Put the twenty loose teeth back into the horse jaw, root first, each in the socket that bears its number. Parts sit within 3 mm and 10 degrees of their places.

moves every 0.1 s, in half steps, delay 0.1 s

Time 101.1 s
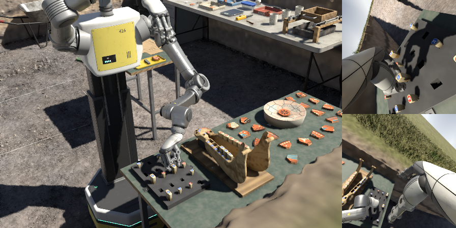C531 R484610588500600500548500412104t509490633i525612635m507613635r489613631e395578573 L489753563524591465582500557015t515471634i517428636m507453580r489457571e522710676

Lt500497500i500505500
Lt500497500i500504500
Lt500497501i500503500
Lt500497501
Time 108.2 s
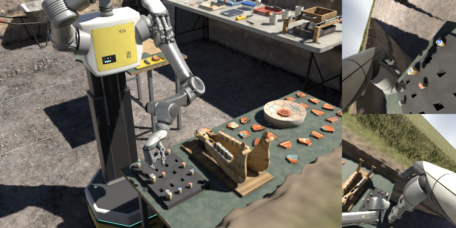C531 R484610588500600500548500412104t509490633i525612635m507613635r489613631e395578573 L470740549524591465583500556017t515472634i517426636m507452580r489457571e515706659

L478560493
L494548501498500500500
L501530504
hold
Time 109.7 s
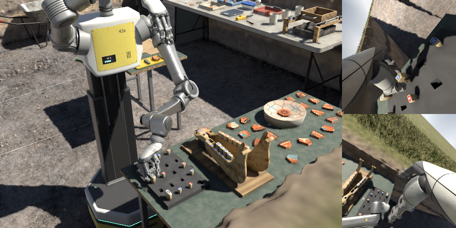C531 R484610588500600500548500412104t509490633i525612635m507613635r489613631e395578573 L466753548524591465583500556015t515471634i517428636m507452580r489457571e507710659

Lt501495500i500505499
Lt500499499
Lt500495498i501507498r500500499
Lt501489496i502513496m500500497r500500497
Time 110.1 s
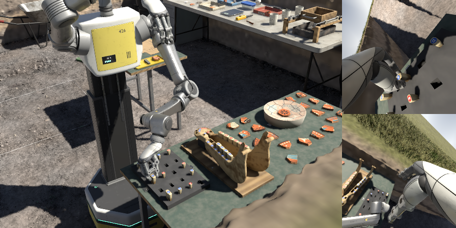C531 R484610588500600500548500412104t509490633i525612635m507613635r489613631e395578573 L466753548524591465583500556007t516466634i517434636m507452580r489457571e507710659

Lt501484495i503517494
L499486502t501485495m500500497r500500497
L499466504t501485496i503515495m500500497r500500497
L503442505t501485496m500500497r500500497
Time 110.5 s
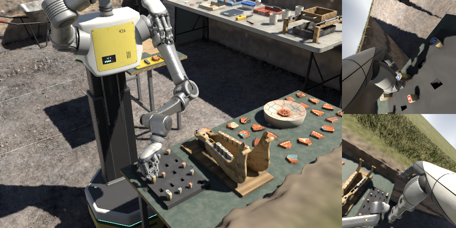C531 R484610588500600500548500412104t509490633i525612635m507613635r489613631e395578573 L466752548524591465583500556004t516465633i517437635m507452577r489457568e507709659

L510418506500502500500t501485495m500500497r500500497
L528412516t501485495m500500497r500499497
L555426533500502500500t501485495m500500497r500499497e553478516
L580444543500504500500t501485495m500500497r500499497e564480537
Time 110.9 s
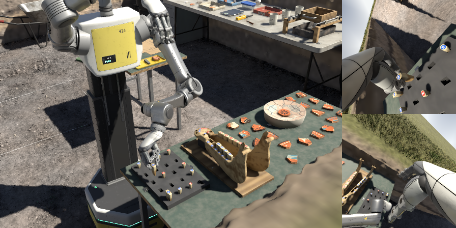C531 R483610588500600500548500413104t509490633i525612635m507613635r489613631e395578573 L469737549523591465583500556004t516465634i518436635m507452573r489456564e513705658

L592460551500504500500t501485495m500500497r500499498
L596468552500504500500t501485495m500500497
L597474554500506502500t501485495m500499498r500498499
L597476554t501485495
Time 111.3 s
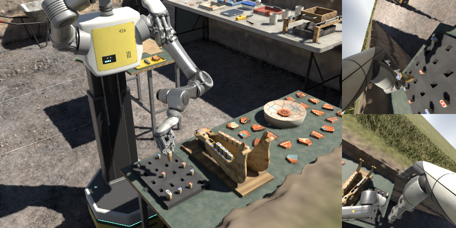C531 R484610588500600500548500413104t509490633i525612635m507613635r489613631e395578573 L487727559522590463585501553004t516465634i518436635m507452569r489455561e527701668

L596478552502504500500
L596480552502504500500
L597484554500504502500
L597486554500504502500e543466562
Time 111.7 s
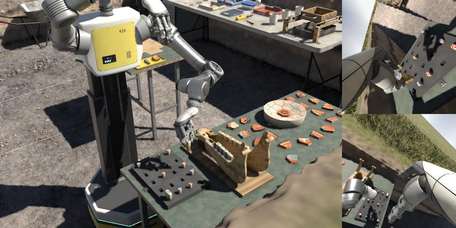C531 R484610588500600500548500412104t509490633i525612635m507613635r489613631e395578573 L508723570521590463586501550005t516465634i518436635m507451568r489453560e542694682

L597488554500504500500e538466559
L589496549500504500500e533468552
L580508545e522476544
L559520532502502500500
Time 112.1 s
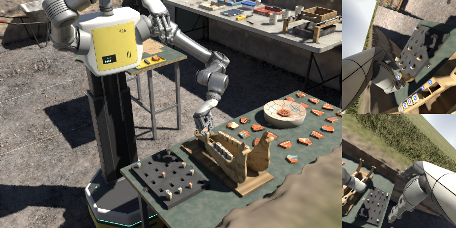C531 R484610588500600500548500413104t509490633i525612635m507613635r489613631e395578573 L529721581518590461588502547005t516465634i518436635m507451568r489453560e550687696

L526530515
L505526503
L496512501
hold
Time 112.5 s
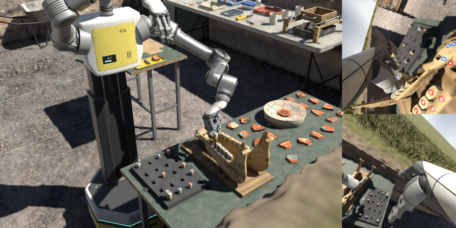C531 R484610588500600500548500412104t509490633i525612635m507613635r489613631e395578573 L537726585518591462589502546005t516465634i518436635m507451568r489453560e551686700

hold
hold
hold
hold
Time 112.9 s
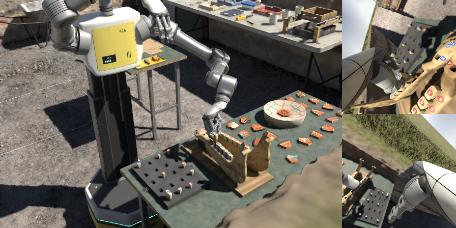C531 R484610588500600500548500412104t509490633i525612635m507613635r489613631e395578573 L537727585518591462588502547005t516465634i518436635m507451568r489453560e551686701

L496496499
hold
hold
L496498501
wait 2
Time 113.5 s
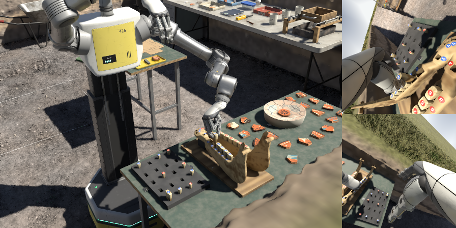C531 R484610588500600500548500412104t509490633i525612635m507613635r489613631e395578573 L537727585518591462588502547005t516465634i518436635m507451568r489453560e551686700

L496504501
L496512501
L498522500
L498528500t504486496i501516494
L496530501t504486496
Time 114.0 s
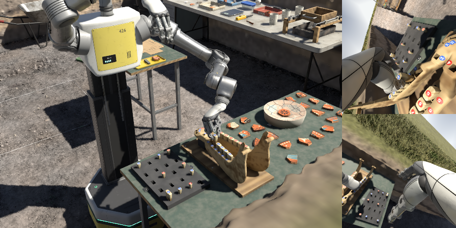C531 R484610588500600500548500412104t509490633i525612635m507613635r489613631e395578573 L537730585518591462588502547005t516465634i518436635m507451568r489453560e550687700

L496528501t504486496
L498520500t504486495i502515494
L498510500t504486496
Lt504486496
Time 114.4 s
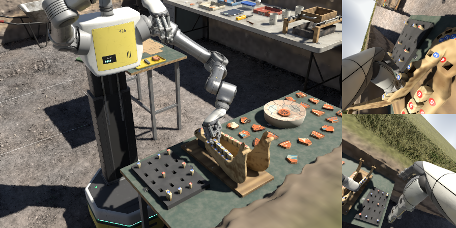C531 R484610588500600500548500412104t509490633i525612635m507613635r489613631e395578573 L537736585518591462588502547005t516465634i517437635m507451568r489453560e549690700

Lt504485496
Lt504485496
Lt504485496
Lt504489497i502511496
Lt501496499i500504499
Lt500501500i500499500
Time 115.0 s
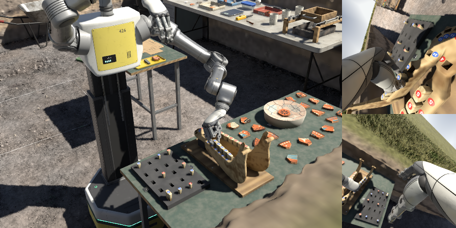C531 R484610588500600500548500412104t509490633i525612635m507613635r489613631e395578573 L537736585518591462588502547005t516465634i517437635m507451568r489453560e548690700

hold
Lt500501500
Lt500501500i500499500
Lt500503500i500497500
Lt499504500i499496500
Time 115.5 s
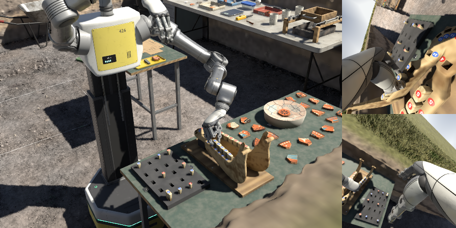C531 R484610588500600500548500412104t509490633i525612635m507613635r489613631e395578573 L537736585518591462588502547008t516467634i517435635m507451568r489453560e548690700

Li499496500m500500502r500501502
Lt500501500i500497500m500502504r500502505
L496494501i500497500m500502508r500501506
L497478503m500500505r500501506
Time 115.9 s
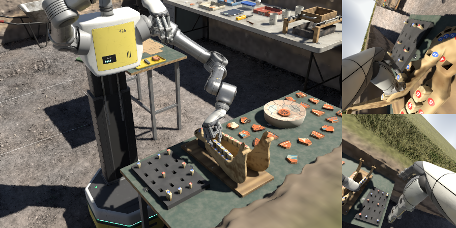C531 R484610588500600500548500412104t509490633i525612635m507613635r489613631e395578573 L537737585518591462588502547014t515471634i516430635m507452570r489454563e548690700

L496460499m500500503r500501505
L481450482m500500502r500502504
L465450463500498500500
L448470442500496500500m499500502
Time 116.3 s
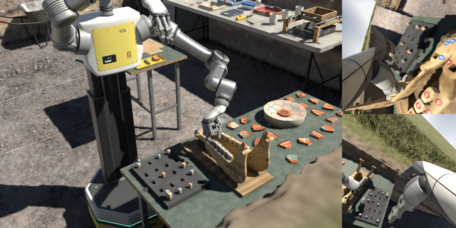C531 R484610588500600500548500412104t509490633i525612635m507613635r489613631e395578573 L535730584518591462588502547014t515471634i516428635m507453576r489456570e550688699

L436492428m499500502
L431504424500496498500m500500502
L431506424m500500502
L431508424500496498500m500500502
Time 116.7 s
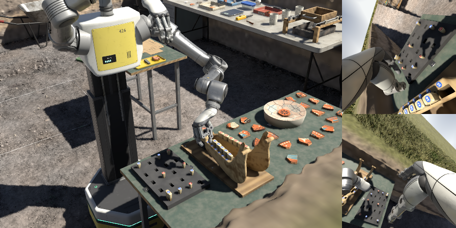C531 R484610588500600500548500412104t509490633i525612635m507613635r489613631e395578573 L523727569519591463587502549014t515471634i516427635m507453578r489457571e545690684

L431510424500496498500
L431514424498496499500
L431518426498496499500
L431520426500494500500
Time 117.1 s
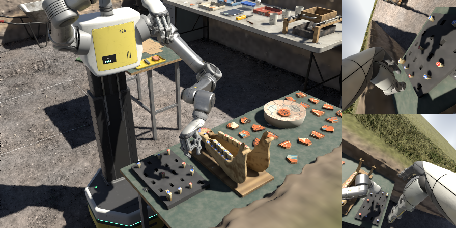C531 R484610588500600500548500412104t509490633i525612635m507613635r489613631e395578573 L509730552521591464586501551014t515471634i516427635m507454580r489457571e535693667

L431522426
L433524425498496499500
L436528428498496499500
L437536432498496499500
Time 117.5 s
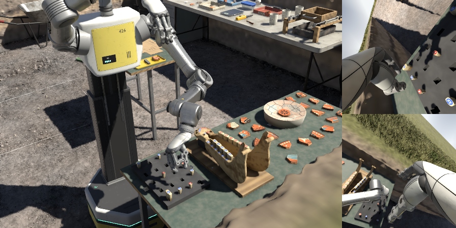C531 R484610588500600500548500412104t509490633i525612635m507613635r489613631e395578573 L495735536522591465584500554014t515471634i516427635m507454580r489457571e522693651

L443544439
L462554460498498499500
L481558482
L495548495
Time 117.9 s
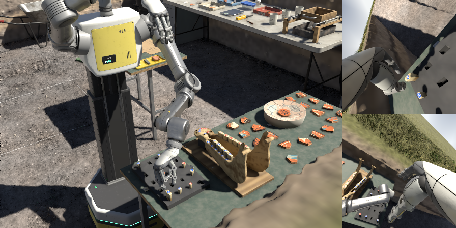C531 R483610588500600500548500412104t509490633i525612635m507613635r489613631e395578573 L484744523523591465583500556014t515471634i516427635m507454580r489457571e507691639

L500534502
L501518504500498500500
hold
hold
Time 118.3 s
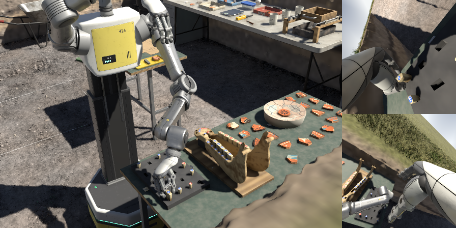C531 R484610588500600500548500412104t509490633i525612635m507613635r489613631e395578573 L483752522524591465583500556014t515471634i516427635m507454580r489457571e503693637

hold
hold
hold
L501498506
hold
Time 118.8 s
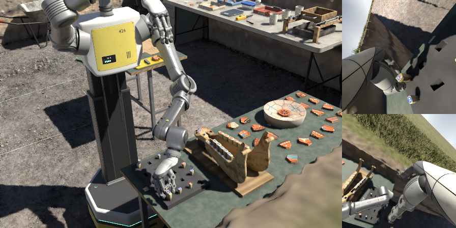C531 R483610588500600500548500412104t509490633i525612635m507613635r489613631e395578573 L483752522524591465582500557014t515471634i516427635m507454580r489457571e503693637

hold
hold
Lt501497500i500503500
Lt501496500i500506500
Li500507500
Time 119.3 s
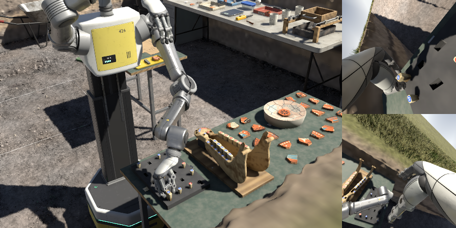C531 R483610588500600500548500412104t509490633i525612635m507613635r489613631e395578573 L484753522524591465582500557012t515469634i517429635m507454580r489457571e503693638

Lt500497500
Lt500497500i500505500
Lt500497500
Lt500497500
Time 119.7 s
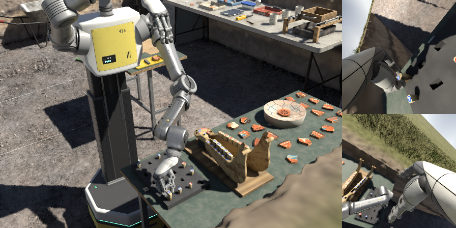C531 R483610588500600500548500412104t509490633i525612635m507613635r489613631e395578573 L484753522524591465582500557005t516465634i517436636m507453580r489457571e503693638

Lt500497499i501504498
Lt501491497i502510496m500500498r500499498
Lt501485495i503516494m500500496r500500497
L499486504t501484495r500500497
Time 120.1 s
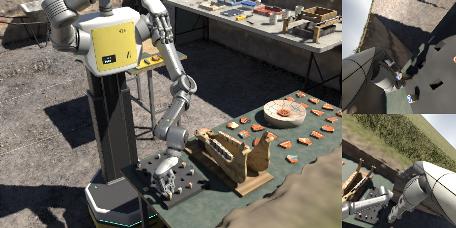C531 R483610588500600500548500412104t509490633i525612635m507613635r489613631e395578573 L484753522524591465582500557003t516464634i517437635m507453579r489456570e503693638

L499468504t501485495m500500497r500500497
L501444506t501484495m500500497r500500497
L504422509500502500500t501485495m500500497r500500497
L514416524t501485495m500500497r500499497
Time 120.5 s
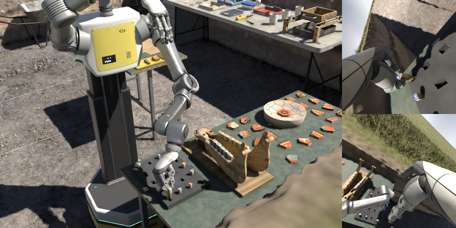C531 R483610588500600500548500412104t509490633i525612635m507613635r489613631e395578573 L484744523524591465582500557002t516464634i518438635m507453574r489457566e506692639

L532426548500504500500t501485495m500500497r500499497
L547444569t501485495m500500497r500499497
L556460582500504502500t501485495m500500497r500499498
L559470587500504502500t502485495m500499497
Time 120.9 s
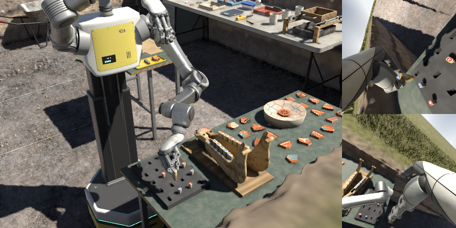C531 R483610588500600500548500413104t509490633i525612635m507613635r489613631e395578573 L491730533523590464584500555002t516464634i518438635m507453571r489455562e518692646

L561474586500504502500t502485495r500498499e560508572
L559478587500504502500t502485495
L559480587502504501500
L559482587502504500500
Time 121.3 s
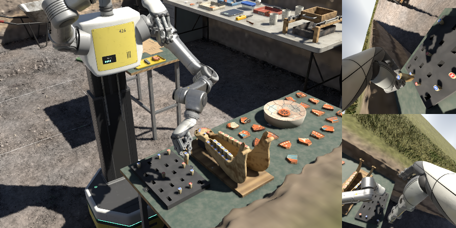C531 R484610588500600500548500412104t509490633i525612635m507613635r489613631e395578573 L504725552521590463585502552003t516463634i518438635m507452568r489453560e532694663

L559484587500506500500
L560486589
L560488589502504501500
L560490589502504501500
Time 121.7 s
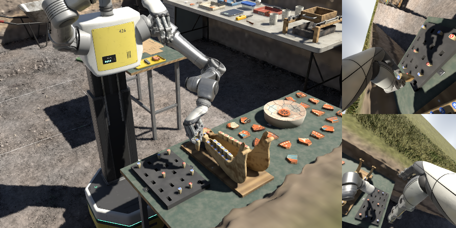C531 R484610588500600500548500413104t509490633i525612635m507613635r489613631e395578573 L517721570520590462587502550003t516463634i518438635m507452568r489453560e543692682

L559492587500504502500e532480585
L556500582e522482579
L549512571502502500500e516484570
L534522552502502500500
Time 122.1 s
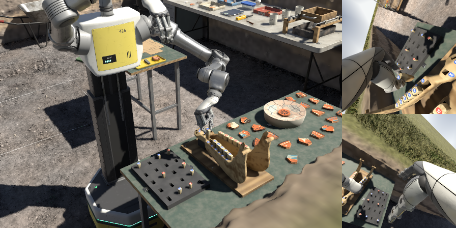C531 R484610588500600500548500413104t509490633i525612635m507613635r489613631e395578573 L530721588519590461588502547003t516463634i518438635m507452568r489453560e550687701

L514530525
L501526506
hold
hold
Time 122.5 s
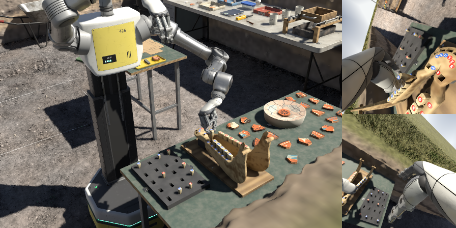C531 R484610588500600500548500412104t509490633i525612635m507613635r489613631e395578573 L533727593518590461588502547003t516463634i518438635m507452568r489453560e551687708

hold
hold
hold
L498498500
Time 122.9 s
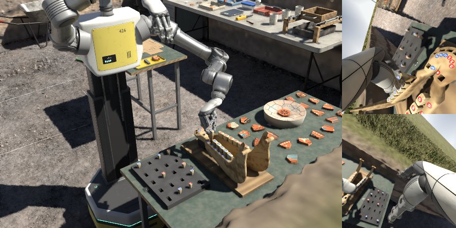C531 R484610588500600500548500412104t509490633i525612635m507613635r489613631e395578573 L533727593518590462588502547003t516463634i518438635m507452568r489453560e551687708

L496498499
hold
L496498499
hold
hold
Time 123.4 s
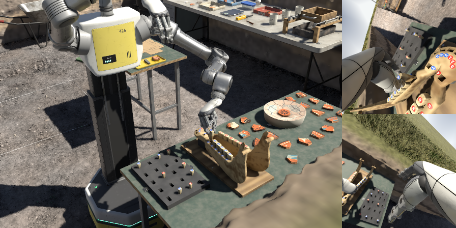C531 R484610588500600500548500412104t509490633i525612635m507613635r489613631e395578573 L533727593518591462588502547003t516463634i518438635m507452568r489453560e551687708

L496504501
L496512501
L496520501
L496526501
L496530501
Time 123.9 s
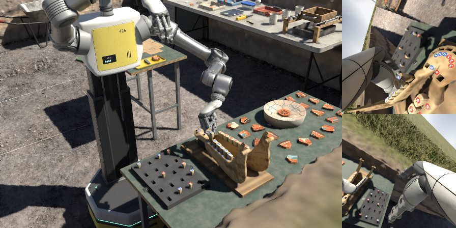C531 R484610588500600500548500412104t509490633i525612635m507613635r489613631e395578573 L533729593518591462588502547003t516463634i518438635m507452568r489453560e550689708

L499528502
L499520502
L498510500
hold
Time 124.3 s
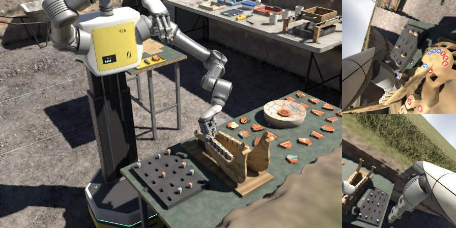C531 R484610588500600500548500412104t509490633i525612635m507613635r489613631e395578573 L533736593518591462588502547003t516463634i518438635m507452568r489453560e548691708

L496500501
hold
hold
Lt502488496i501511496
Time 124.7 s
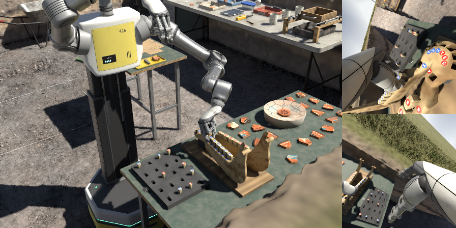C531 R484610588500600500548500412104t509490633i525612635m507613635r489613631e395578573 L533736593518590462588502547003t516463634i518438635m507452568r489453560e548691708

Lt501496499i500504499
Lt500501500i500499500
hold
Lt500501500i500499500
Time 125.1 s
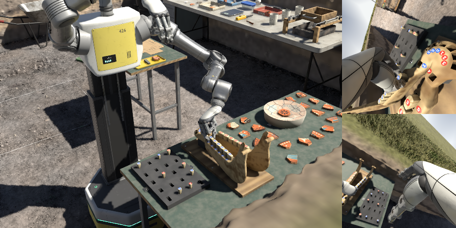C531 R484610588500600500548500412104t509490633i525612635m507613635r489613631e395578573 L533736593518591462588502547005t516465634i517436635m507452568r489453560e548691708

hold
Lt500503500i500497500
Lt499504500i500496500
Lt500503500i500496500m500500502r500501502
Lt500501500i499497500m500503504r500502505
L498494500m500501508r500503507
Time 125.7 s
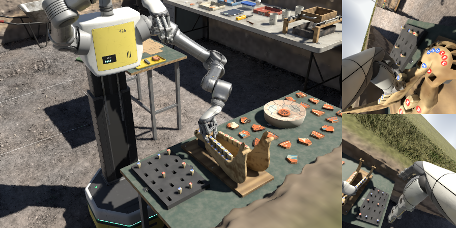C531 R484610588500600500548500412104t509490633i525612635m507613635r489613631e395578573 L533736593518591462588502547011t515469634i517432635m507452569r489453561e548691708

L498476500i499499500m500499505r500502507
L495458497m500500504r500501505
L484450477t500501500m500500502r500500503
L475452452502498500500m500500502
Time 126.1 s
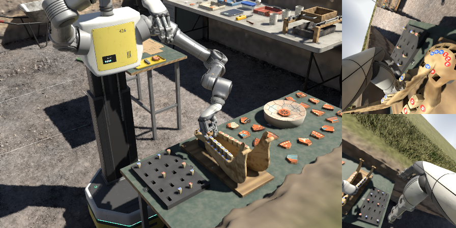C531 R484610588500600500548500412104t509490633i525612635m507613635r489613631e395578573 L533732592518590461588502547011t515469634i516430635m507453575r489457569e549690708

L463472427502496500500m500500502r500500501
L453498412500494500500m500500502
L452512406500494498500m500500502
L452518408500494498500m499499502
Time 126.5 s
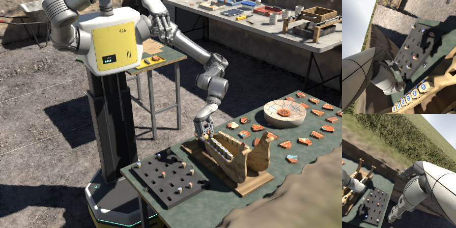C531 R484610588500600500548500412104t509490633i525612635m507613635r489613631e395578573 L526727578519591463587502549012t515470634i516430635m507454578r489457571e547691692

L451526411
L451532413498494499500
L454536414498494499500m500500501
L454544416500494498500
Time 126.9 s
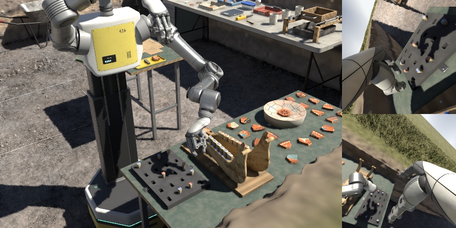C531 R484610588500600500548500412104t509490633i525612635m507613635r489613631e395578573 L516732558521591464585501552012t515470634i516430635m506453580r489457571e538694673

L457552422
L463558430498496499500
L473564453498496499500
L485566479
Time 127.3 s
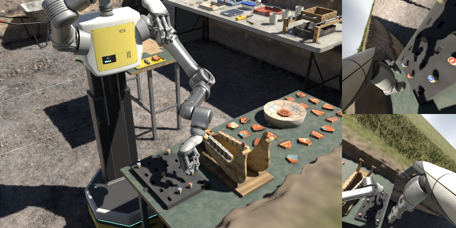C531 R484610588500600500548500412104t509490633i525612635m507613635r489613631e395578573 L508743541523591465583500555012t515470634i516430635m507453580r489457571e525695657

L495554495
L499536502
L499516502
hold
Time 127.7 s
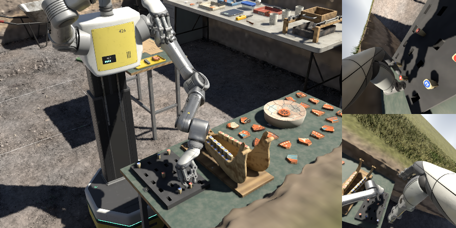C531 R484610588500600500548500412104t509490633i525612635m507613635r489613631e395578573 L506755538523591465583500556012t515470634i516430635m507453580r489457571e519698654

hold
L499498502
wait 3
L500498502
hold
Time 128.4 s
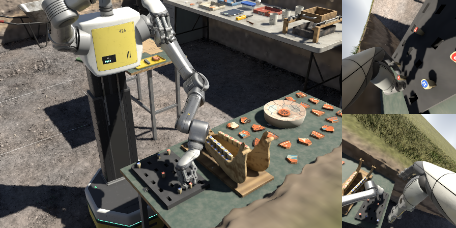C531 R484610588500600500548500412104t509490633i525612635m507613635r489613631e395578573 L506756538523591465583500556012t515470634i516430635m507453580r489457571e519698654

L499498502
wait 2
Lt500498500i500503500
Lt501495500i500504500
Lt501492501i500505500
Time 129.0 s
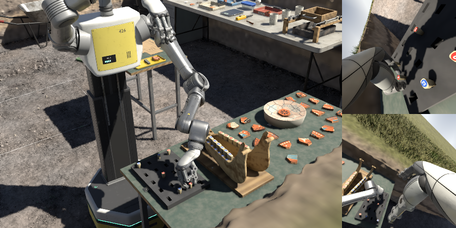C531 R484610588500600500548500412104t509490633i525612635m507613635r489613631e395578573 L506756538523591465583500556012t515469634i516430635m507453580r489457571e519698654

Lt500497500i500505500
Lt501497500i501505500
Li500502500
Lt501493498i501506498m500500498r500500499
